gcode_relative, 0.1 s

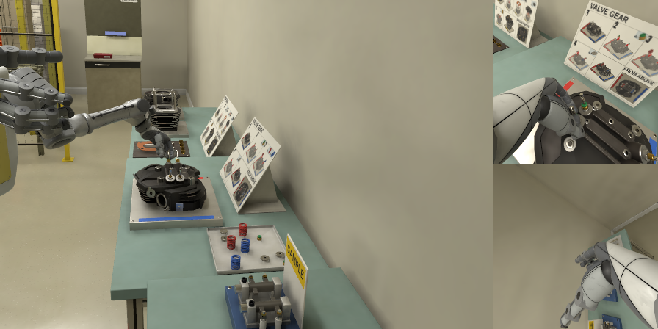R 527 -143 673, 67 74 -5, 66 -63 -40, 104, tips 9 -10 133, 25 112 135, 7 113 135, -11 113 131. L 47 882 156, 59 -34 -73, -9 -93 35, 0, tips 19 -42 117, 19 -63 123, 7 -47 76, -11 -44 68. Base. Camera 989 -608 790, -36 87 -35, 92 40 5

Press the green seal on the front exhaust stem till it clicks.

T1 G91 G1 X0.3 Y0.3 Z-0.1
T2 G91 G1 X-1.0 Y2.1 Z3.6 A0.0 B0.0 C0.0 S0.4
T2 M100 (thumb) 0.5 0.3 -1.2
T2 M100 (index) 0.0 -1.0 -0.1
